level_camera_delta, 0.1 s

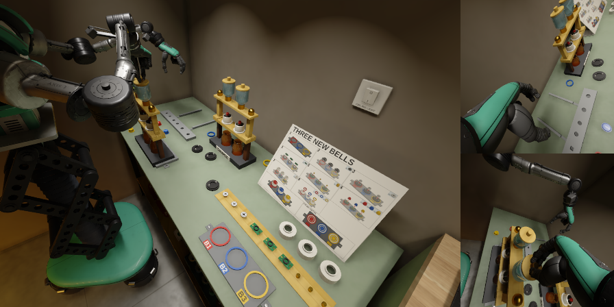R -345 292 828, 1 100 1, -11 0 99, 7, tips 15 33 124, 23 55 125, 6 56 125, -10 43 56, -22 42 51. L -288 360 1143, 0 100 0, -100 0 -2, 68, tips 15 -5 124, 24 -88 126, 6 -88 125, -10 -40 66, -21 -39 59. Base. Camera 1443, 3 62 78, 100 -4 0

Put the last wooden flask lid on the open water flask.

R500504500500500500493t500510496i499495498m500494497r500500500l501499501 L500500500500500500501t500501500i500500500m500500500r500500500l500500500 B500500500
